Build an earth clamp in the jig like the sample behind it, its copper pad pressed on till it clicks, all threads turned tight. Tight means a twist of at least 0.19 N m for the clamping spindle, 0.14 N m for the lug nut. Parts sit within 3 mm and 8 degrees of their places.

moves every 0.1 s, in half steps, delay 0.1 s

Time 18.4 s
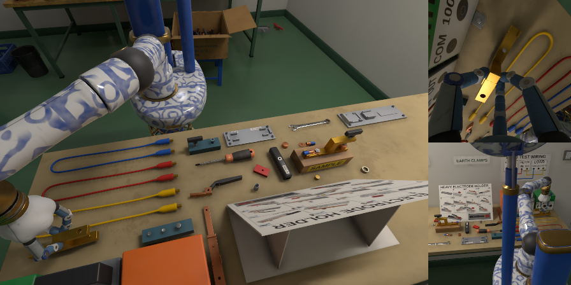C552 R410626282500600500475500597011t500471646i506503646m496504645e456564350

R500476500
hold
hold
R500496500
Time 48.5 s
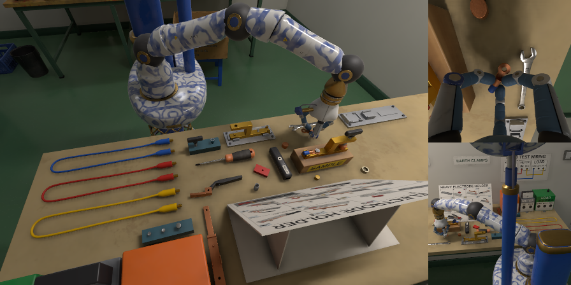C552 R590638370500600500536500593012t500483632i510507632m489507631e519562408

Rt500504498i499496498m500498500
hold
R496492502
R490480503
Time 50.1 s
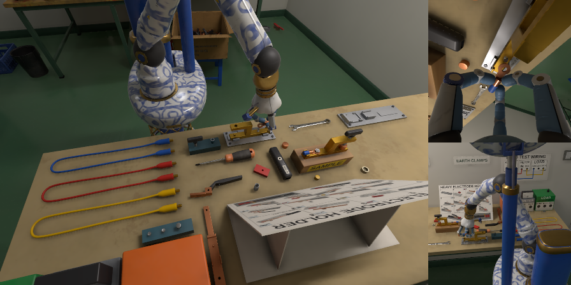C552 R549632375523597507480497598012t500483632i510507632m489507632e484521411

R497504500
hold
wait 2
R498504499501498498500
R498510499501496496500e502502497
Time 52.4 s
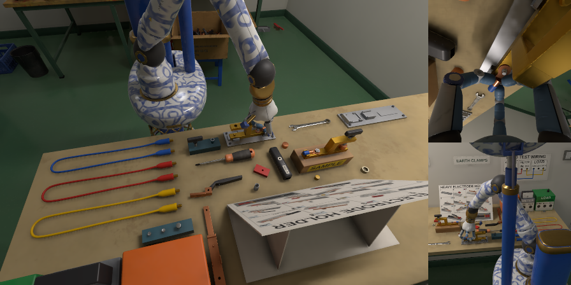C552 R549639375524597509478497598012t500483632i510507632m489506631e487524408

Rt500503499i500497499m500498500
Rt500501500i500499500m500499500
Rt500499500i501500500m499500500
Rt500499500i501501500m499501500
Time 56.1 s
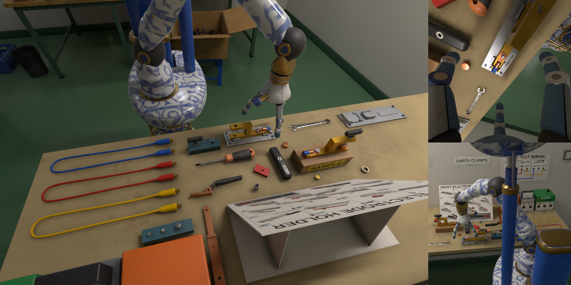C552 R549624375500600500479500598142t500418646i571541647m429541647e489523416

R478476493500504500500t500511500i490494500m510494500
R450476483500510500500t500507500i490494500m510494500
R423482474500518500500t500505500i490494500m509494500
R405490468500528500500t500504500i490494500m509494500
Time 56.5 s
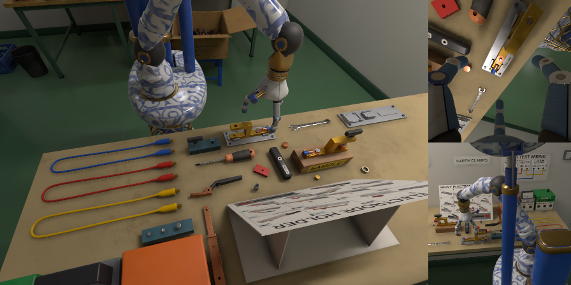C552 R544619373500600500482500598120t500433647i559534647m441534647e485521417

R396494463500536500500t500505500i490494500m510494500
R393496464499540502500t500506500i490494500m510495500
R393496464499542502500t500508500i490494500m510495500
R395496465500540503500t500508500i490494500m510494500e453484504
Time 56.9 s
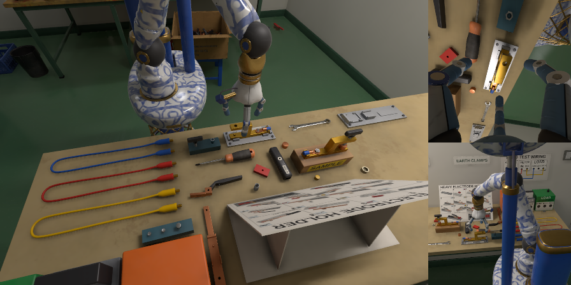C552 R523618366501600500507500600097t500439647i547527647m452527647e473515417

R407502466500530503500t500508500i490494500m510494500e465490503
R420510472499518502500t500508500i489494500m510494500e476494498
R447518480499510502500t500508500i489494500m511494500
R476522491t500510500i489494500m511494500
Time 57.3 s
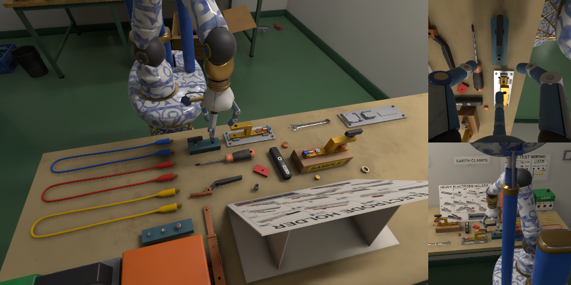C552 R503619360501600500529500596073t500449647i535520647m464521647e464512417

R494518498t500512500i489494500m511494500
R500508500t500512500i495497500m510494500
R502502501t500513500i495497500m505497500
Rt500513500i496498500m504498500
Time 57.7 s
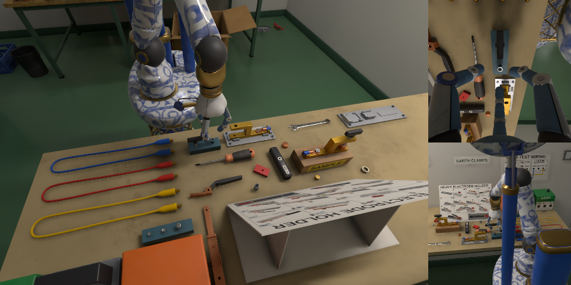C552 R499622358500600499531500595046t500462647i523514647m476514647e465513416

Rt500502499i497498499m503498499
Rt500504498i492495497m508496497
Rt500504500i499500500m501500500
Rt500504500i498499499m502499499
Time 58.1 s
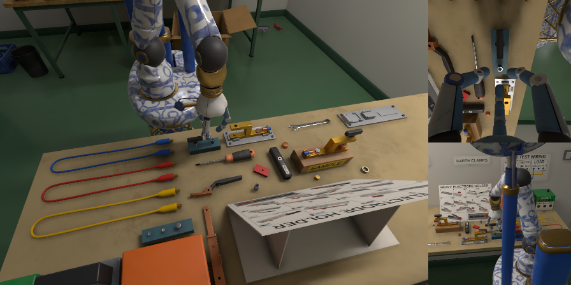C552 R500622359500600499530501595032t500471646i519511646m481511646e465513416

Rt500505499i496497498m504497498
R500510500t500502501i502501501m498501501
R504524501
R506536502503500500500t500500501
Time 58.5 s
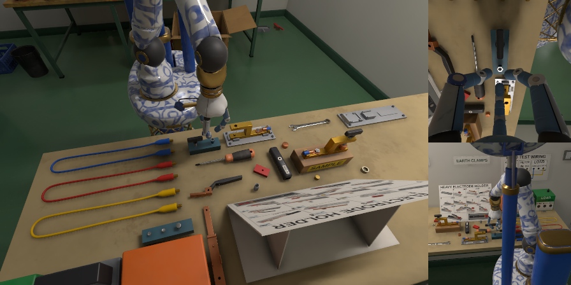C552 R500623359500600499530501595023t500477646i516509645m485509645e466513416

R506544502
R503542500
R502534501
R500522500
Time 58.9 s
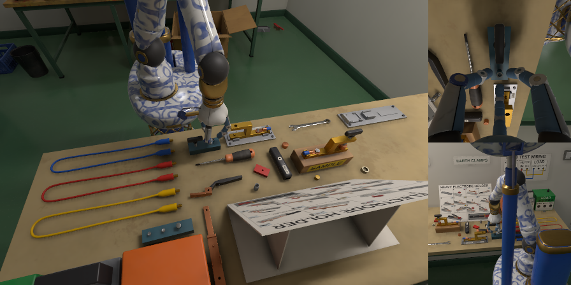C552 R501631359500600501530499595029t500477647i520511647m481511647e472515412

hold
hold
hold
Rt500504500i496498500m504498500
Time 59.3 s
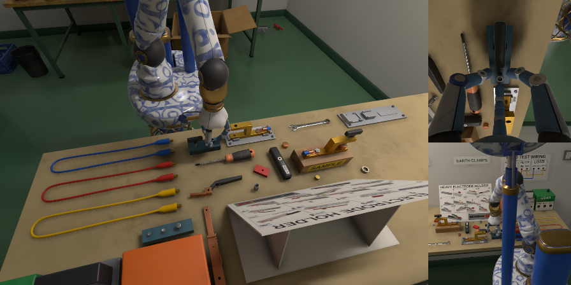C552 R501634359500600501530499595029t500477647i520511647m481511647e473516411

Rt500505500i495497500m505497500
Rt500505500
Rt500505500i495497500m505497500
Rt500505500i495497500m505497500
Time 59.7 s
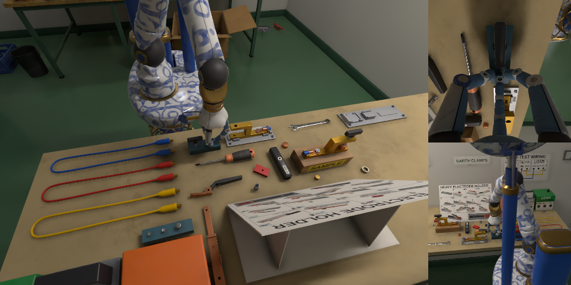C552 R501634359500600501530499595019t500482647i515509647m485509647e473516411

Rt500505500i495497500m505497500
Rt500505500i495497500m505497500
Rt500505500i499499500m501499500
Rt500503498i495497497m505497497
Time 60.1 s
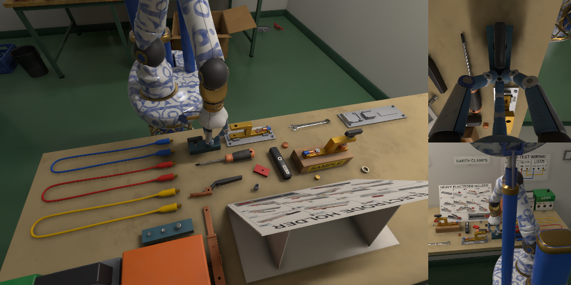C552 R501634359500600501530499595010t500487647i511507648m489507648e473516411

Rt500506496i491495494m509494494
Rt500508495i487493492m513492492
Rm512493493
R500498500i489494494
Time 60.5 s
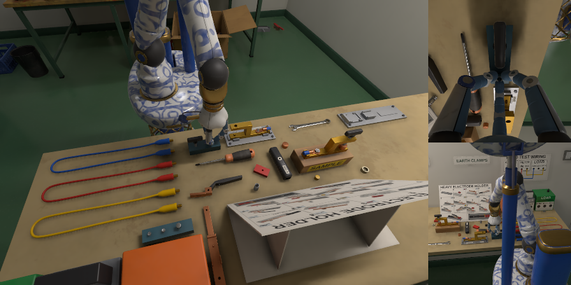C552 R501634359500600501530499595008t500488646i510506646m490506647e473516411

R500490500
R500478500m512494493
R500468500
R500464500
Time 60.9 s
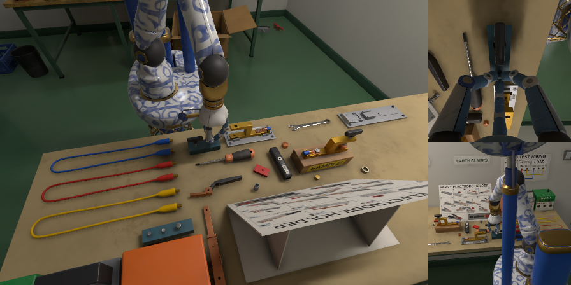C552 R501630359500600501530499595008t500488646i510506646m490506647e471515413

R500470500
R498478499
hold
hold
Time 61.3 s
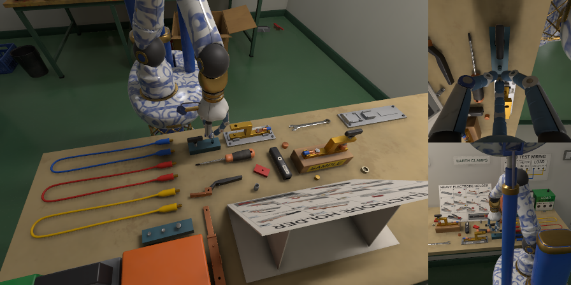C552 R501625359500600500531500595008t500488646i510506646m490506647e468514414

hold
R502488501
R506476502500502500500
R522470507500514500500
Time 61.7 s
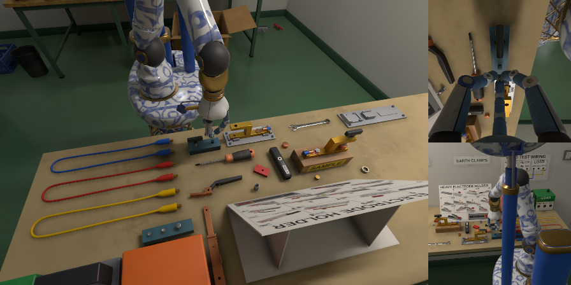C552 R501624359500600501531499595008t500488646i510506646m490506647e467513414

R543470514500532500500
R561480520500558500500
R567492522500580500500e539510516
R568500521499592502500
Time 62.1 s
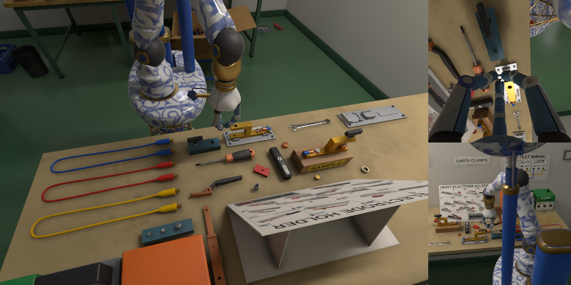C552 R511619362500600501558499581008t500488646i510506646m490506647e468513417

R565500521497598500500
R559500519498598499500
R558500521500598497500
R561500520498598499500e548522526
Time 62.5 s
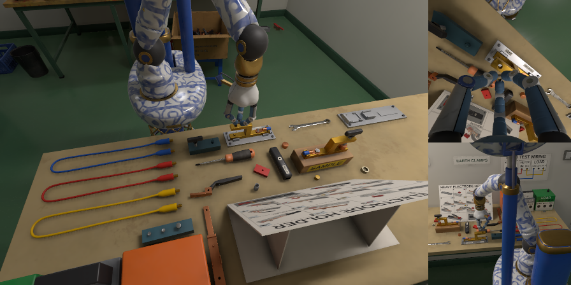C552 R524619366500600500597500524008t500488646i510506646m490506647e477516420

R563502520498596499500e553526530
R565510521500586500500
R559522519500570500500
R544542515500542497500
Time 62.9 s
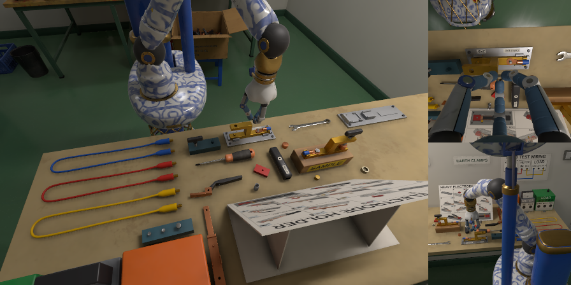C552 R538620371499600500592501460008t500488646i510506646m490506647e488522425

R528554510
R510548503
R503532500500500500500
R499516502
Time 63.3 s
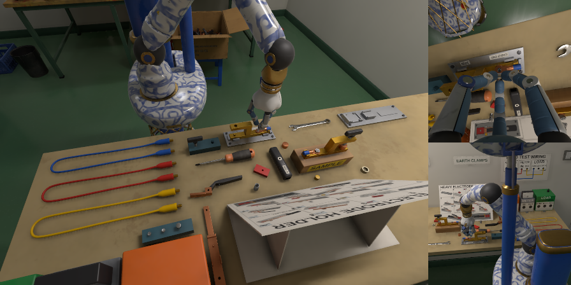C552 R543630373500600500586500449008t500488646i510506646m490506647e496527426

hold
hold
hold
hold
R500504500500490500500
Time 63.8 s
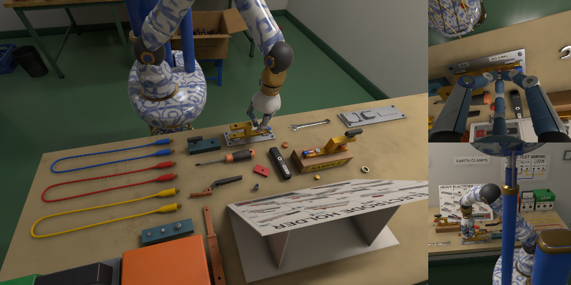C552 R543631373500600500586500449008t500488646i510506646m490506647e497528426

R499508502500480500500
R499508502500480500500
R499506502501484498500e502500501
R500506500
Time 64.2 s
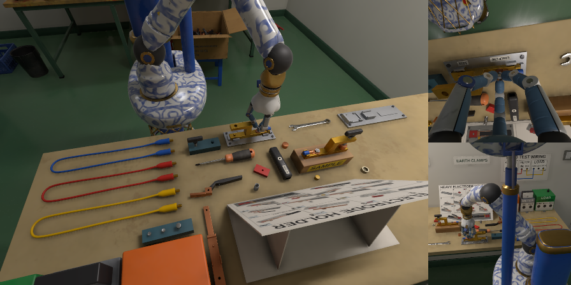C552 R543633373500600500591500458008t500488646i510506646m490506647e497528425

R500508500500496500500
R498508499
R500506497
R500506497
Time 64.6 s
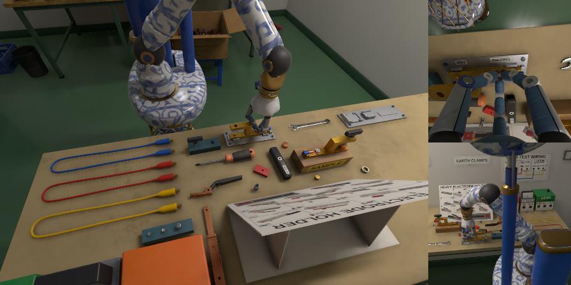C552 R543634373500600500593500462008t500488646i510506646m490506647e498528425

R500506500t500509495m510494494
R499506502
R499506502
hold
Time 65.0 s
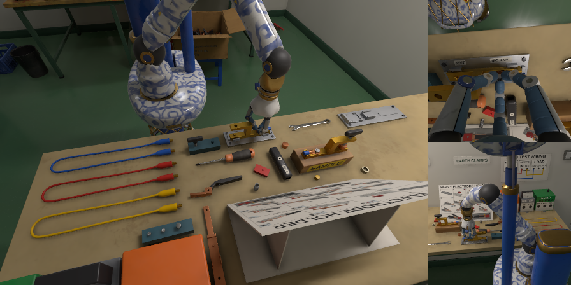C552 R543635373500600500593500462008t500488646i510506646m490506647e498529425

hold
Rt500506497i492496496m508495496
R500500500t500502499i497498499m503498499
R500494500t500499500i501500500m499500500
R500486500499502502500t500499500i501501500m499501500
R500470500498504506500t500498500i502501500m498501500
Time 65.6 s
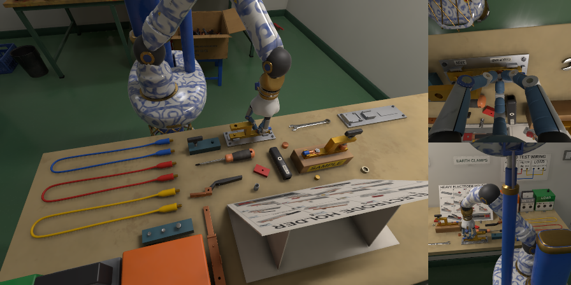C552 R543635373500600500593500462011t500487646i512506647m488507647e498529425

R502456501497506513500
R502468501497504510500t500499500i502501500m498501500
Rt500499500
Ri501501500
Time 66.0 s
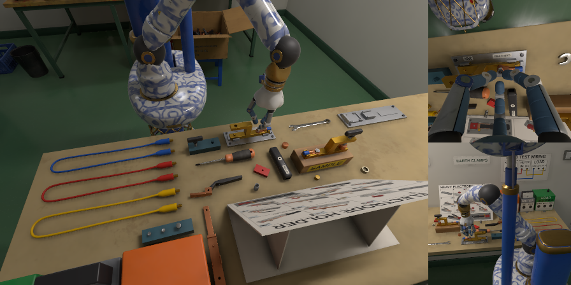C552 R543628373494600498591505459014t500485646i513507647m487508647e498528427

hold
R500500500502498501500t500502501i497499500m503498500
R501508498502484504500t500504501i495498500m505497500
R503516500502468504500t500504500
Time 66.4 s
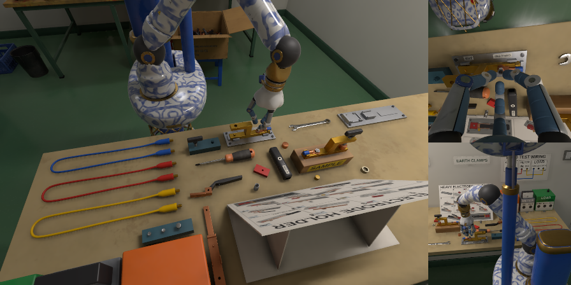C552 R543628373493600499592506461013t500486647i513507647m488508647e498528427

R502518501502466504500t500503499i496498498m504497498
R500518500502472504500t500511495i487493492m513492492
R500518500500484503500t500503499i497498498m504498498
R500518500500502500500t500507497i491495495m509495495
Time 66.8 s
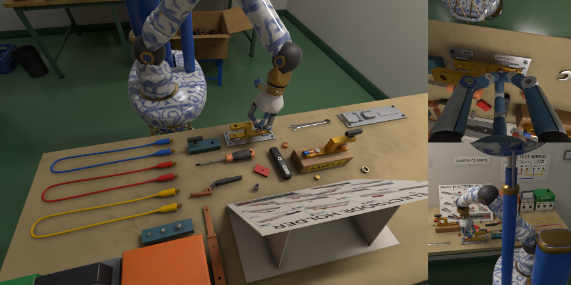C552 R543632373490600498598509482000t500492645i506503644m494503645e499530425

R497512500498548493500t500500499i498499500m502499500e508508512
R496512499496594489500t500500499i499500500
R496512499493618492500
R496512499493616497500m501500500
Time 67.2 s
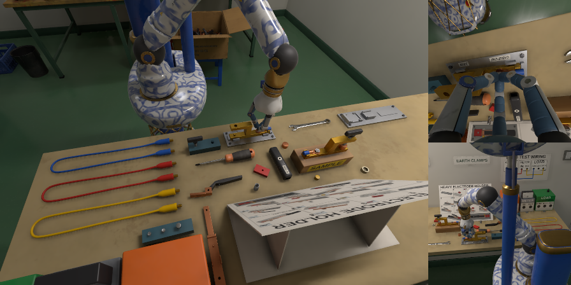C552 R543633373495600499582503442000t500490645i507502644m495503644e500531427

R497510500496576499500t500502500m500500501
Ri499501501m500500501
Re508510506
Rt500504498i496499499m503498498
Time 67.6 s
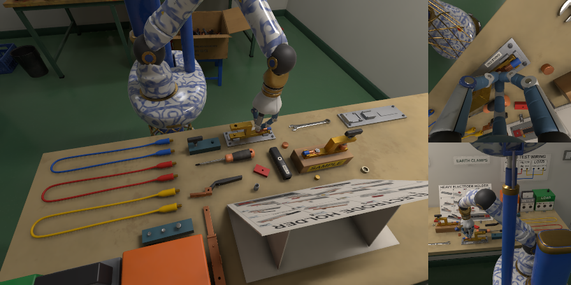C552 R543633373496600499549501413000t500490646i507502644m495503644e502532430

Rt500509495i489495494m510494494
R497510500500510503500t500510494i488494493m511494493
R500510500495552506500t500510495i487494493m512493493
R503508500491578508500t500510494i486494492m513493492
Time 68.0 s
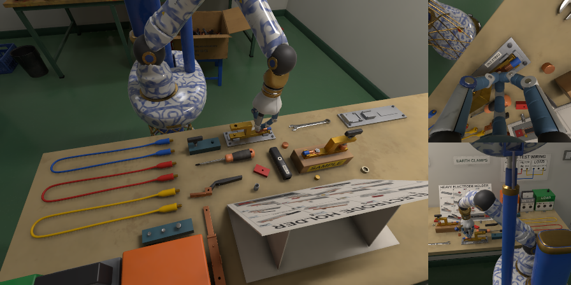C552 R543633373495600499543501410000t500492645i506502643m495503644e503533431

R502498501499520502500t500511494i485494492m514492491
R500486500507436495500t500512493i485493491m515492490e477472481
R497484498511388496500t500513493i484492490m516491489e468464469
R497492500510380500500t500513492i483492488m517491488e477476468
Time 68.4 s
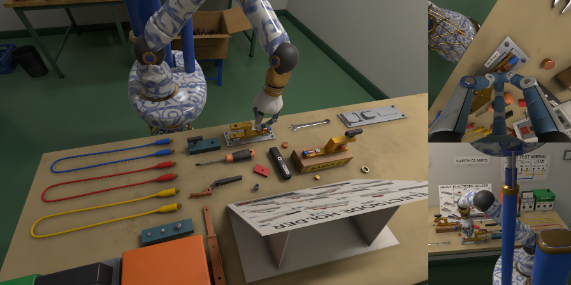C552 R543632372495600498550501413000t500492645i506502644m495502644e503534432

R502508501508380506500t500512493i484492489m516492489
R503518500507394511500i485493490m515492490
R500518500502476504500t500511494i485493491
R498514499496568492500i486493491m514493491e509508515
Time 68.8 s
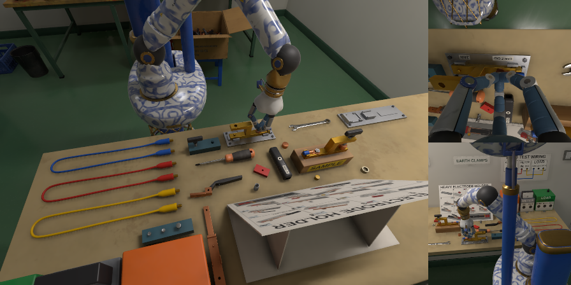C552 R543633372491600498596508472000t500492645i506501644m495502644e500531426

R497514500492614491500t500509496i489496494m511495494e515514530
R498512499493624497500t500502499i497500499m502499499e524522534
R500512500490624503500t500506497i492497496m507496496e534536537
R502510501489610507500t500510494i487495492m512494492
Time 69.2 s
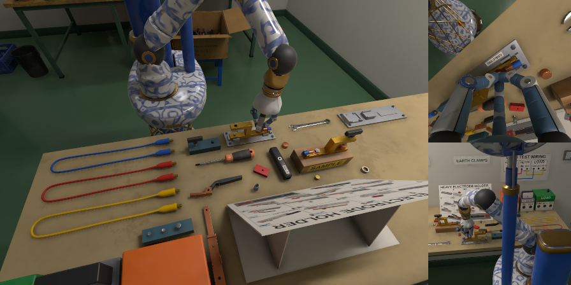C552 R543633373494600498539501408000t500491645i506501643m495502644e504534432

R500498500498526503500t500511494i486494492m514493492
R498486499507438495500t500512493i485493491m515492490
R497484498509392495500t500512493i484492490e465464470
R499492502508380499500t500513493i483492489m517491489e477476471
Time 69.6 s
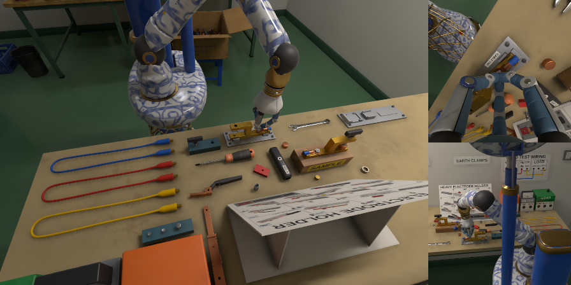C552 R543632372495600499549501413000t500492645i506502644m495502644e503534432

R502508501507378508500e493492474
R503516500507394511500i484493490m516492489e504502475
R500518500503476502500t500512493i485493490m515492489e509508492
R497514500496566492500t500511494i486494491m513493491
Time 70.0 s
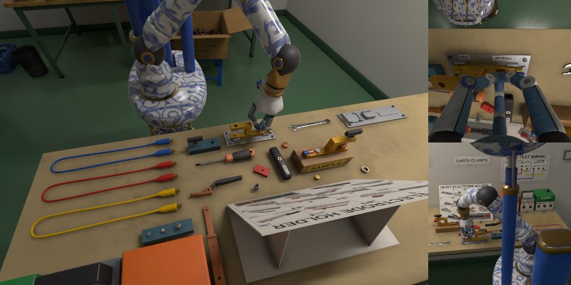C552 R543633372492600498596508472000t500492645i506501644m495502644e501531426

R497514500492614491500t500507496i490496495m509496495
R498512499493624497500t500506497i492498497m507497497
R500512500492624504500t500510495i487495493m512494493e534538537
R503510500489608507500t500511494i486494492m514493492e538542538
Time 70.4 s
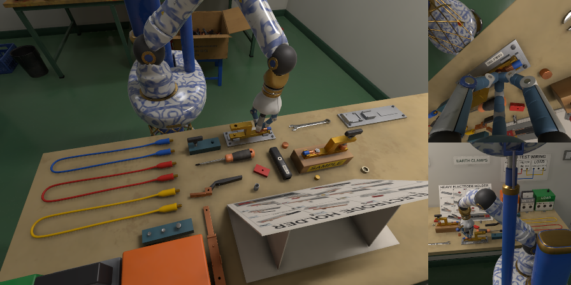C552 R543633373495600499549501413000t500491645i506501644m495502644e502532430

R502498501496528502500e507510513
R498486499507438495500m513493491
R497486498511390496500t500510495i488495493m512494492
R500492500508380499500t500499501i502503502m497503502e477474468
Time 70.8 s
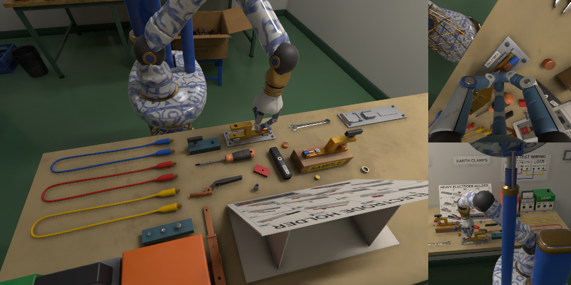C552 R543632372495600499549501413000t500492645i506502644m495502644e503534432

R502508501508378506500t500501499i498501499m502499499e494492475
R502516501507394511500t500499501i502503502m497502502
R500518500502476504500
R499516502496568492500
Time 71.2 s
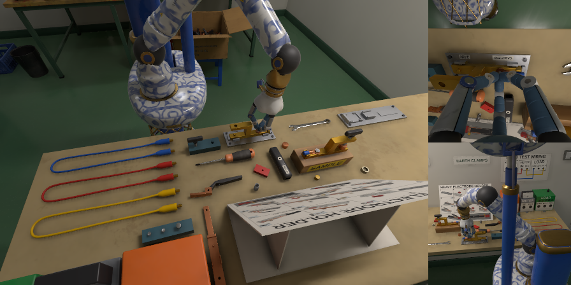C552 R543633372492600498596508472000t500490646i507503645m493502645e500531426

R497516500493614492500t500501500m498503502e514514527
R498514499493624497500i502504503e525526536
R500514500490624503500m497503503e534538540
R500512500489608507500i503505504
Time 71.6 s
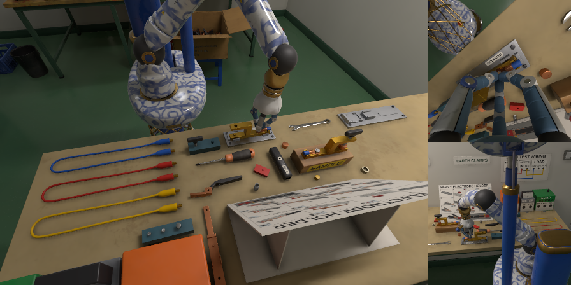C552 R543633373495600498549501413000t500490647i507502645m493503645e502533430

R500500500498526503500i503506504m496504503
R498488499507438495500m496504503
R497488498511392496500i504505504e467464468
R498494499510380500500i501500500m501499500e478476470
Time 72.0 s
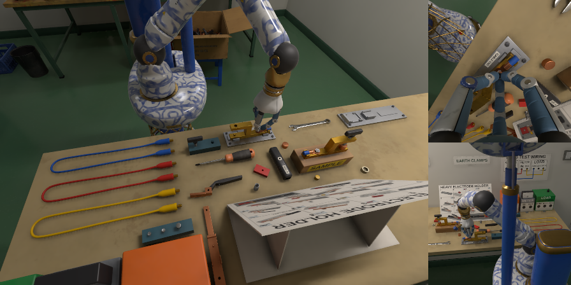C552 R543632372495600498549501413006t500490647i509507648m490507648e503534432

R502508501508378506500i499498499m502498499
R502512501505408509500i499497498
R502506501503458505500i499498499m501499499
hold
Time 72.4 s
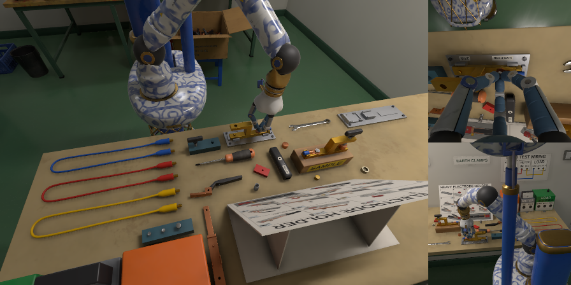C552 R543633373492600498595507469004t500490647i508505647m491505647e500531426

hold
R500502500500486503500
R499506502500480503500
R497510500498528496500
